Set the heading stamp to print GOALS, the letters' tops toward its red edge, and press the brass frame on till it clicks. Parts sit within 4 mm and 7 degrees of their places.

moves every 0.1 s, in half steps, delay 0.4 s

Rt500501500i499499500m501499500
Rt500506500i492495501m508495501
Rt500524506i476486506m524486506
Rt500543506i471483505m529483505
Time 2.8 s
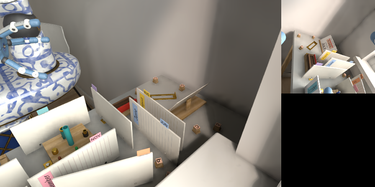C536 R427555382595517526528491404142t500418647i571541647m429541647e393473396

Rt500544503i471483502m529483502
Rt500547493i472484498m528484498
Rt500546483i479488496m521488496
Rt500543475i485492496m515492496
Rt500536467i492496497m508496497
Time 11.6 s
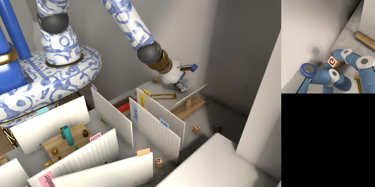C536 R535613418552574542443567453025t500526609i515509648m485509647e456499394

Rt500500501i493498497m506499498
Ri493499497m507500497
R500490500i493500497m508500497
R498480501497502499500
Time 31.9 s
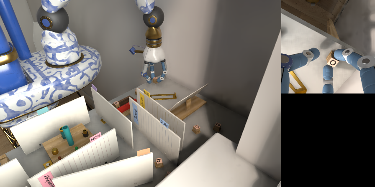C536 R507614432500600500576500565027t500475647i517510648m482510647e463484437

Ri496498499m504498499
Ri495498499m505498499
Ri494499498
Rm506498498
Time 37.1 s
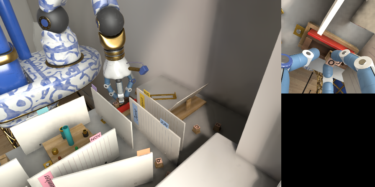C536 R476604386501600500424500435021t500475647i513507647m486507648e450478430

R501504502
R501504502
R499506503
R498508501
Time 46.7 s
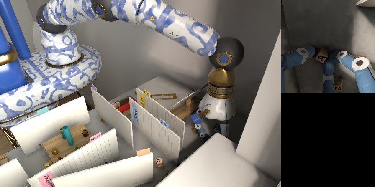C536 R545615348501599490482510598020t500467647i509505647m492505647e477530394

Rt500506500i494497497m506498497
Rt500507499m506498497
Ri494498497
Rt500508498
Rt500509497
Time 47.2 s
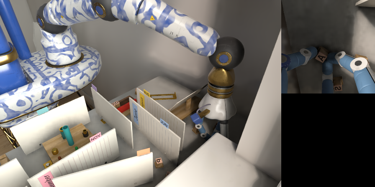C536 R545615348501599490482510598012t500471648i506503645m494502645e477530393

Rt500509497
hold
Rt500508497
hold
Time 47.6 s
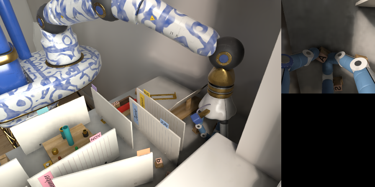C536 R545615348501599490482510598009t500475648i506503645m494503645e477530393

R500498500
R500492500499498498500
R498482501496498495500
R487460505489496483500t500507498
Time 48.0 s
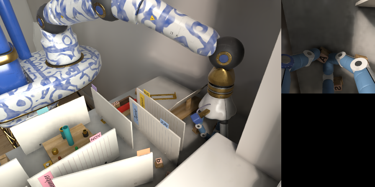C536 R545615348501599490482510598009t500477647i506504645m494504645e477530394

R475438512483494472500
R457420523477492468500t500506498
R438412534472488466500t500505498
R421406545472484466500t500504498
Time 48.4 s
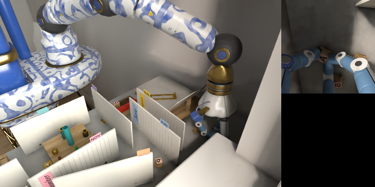C536 R545612348505599487481513597009t500477647i506504646m494504646e476527394

R402398552472480472500t500503498
R392394560475478484500t500503498
R390414565486478503500
R389442563500480522500t500505498
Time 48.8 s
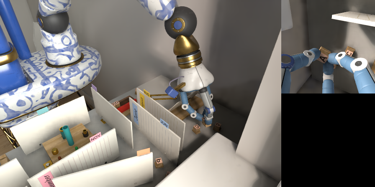C536 R535594353531590471480536591009t500477647i506504646m494504646e460496402

R392484560513478540500t500507498
R393522562525476550500t500508498
R397562560531476553500t500508498
R400590557531476548500t500508497
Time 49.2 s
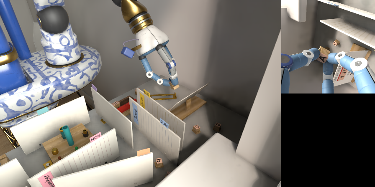C536 R512574366543583464470551581010t500476647i506504645m494503645e434473422

R414598550524480536500
R433592538517486523500
R460564524509492514500t500506498
R483534511i495496497
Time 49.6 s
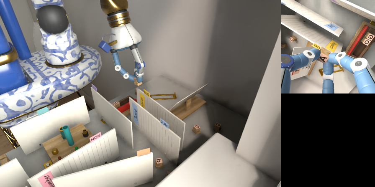C536 R488581379517597482443524579009t500477647i506504646m494504646e425470427

R495514504501498502500
Rt500505498
hold
R500498500
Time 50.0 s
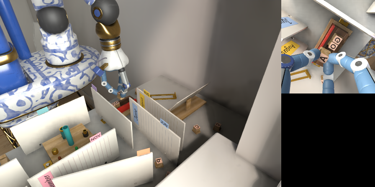C536 R476598386503600494434507575009t500477647i506504646m494504646e428473418

Rt500504498
hold
hold
R501502508504500505500t500506498
R503506514507500508500
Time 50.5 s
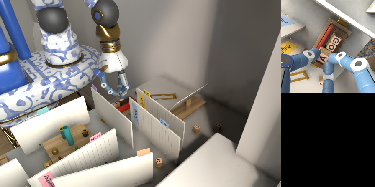C536 R475599386503600494434506574009t500477647i506504646m494504646e429474417

R503510514t500507498
R500510513t500508497
R499510509
R501512502
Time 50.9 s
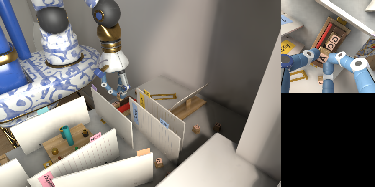C536 R475599387501600496433504575010t500476647i506504646m494504646e429474416

R500514500
R500516500
R497512497
R493508494
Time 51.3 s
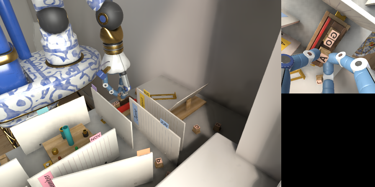C536 R475602389499600497433502575009t500477647i506504646m494504646e431475415

R497506497
hold
R503504501
R500504500
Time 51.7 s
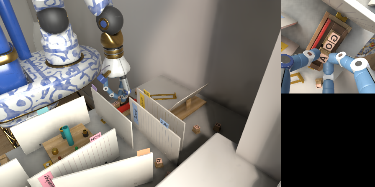C536 R475605389499600497433502575009t500477647i506504646m494504646e433476413

R500506500
hold
R500502500
hold
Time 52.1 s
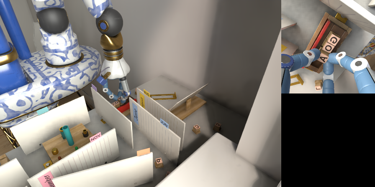C536 R475606389499600497433502575009t500477647i506504646m494504646e433477412

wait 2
Rt500499499i502501501m497501501
Rt500496499
hold
Rt500495500i502500501
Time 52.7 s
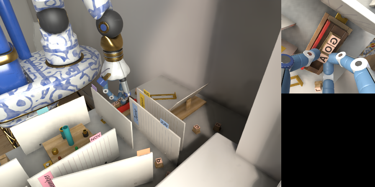C536 R475607389499600497433502575009t500477647i506504646m494504646e434477411

Rt500498500i501500500
Rt500500501
hold
hold
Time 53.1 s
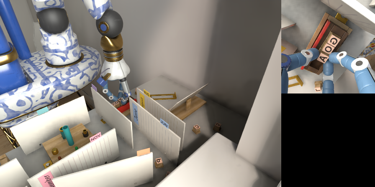C536 R475606389499600497433502575014t500474646i508505646m492505646e434477411

Rt500501500
hold
hold
R500490500
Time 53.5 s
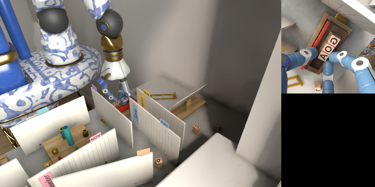C536 R475606389499600497433502575016t500473647i509505646m491505647e434477411

R501474504500502500500
R509452512499510496500
R519438523497522493500
R534448545498542490500
R546468566503558490500
R554486580506568493500
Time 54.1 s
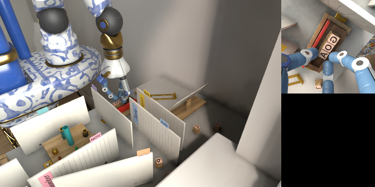C536 R475604389500600497434502575015t500473647i509505646m491505647e432476413

R552498587505572496500
R546508583489568500500
R538516571474558505500
R527522548469540508500
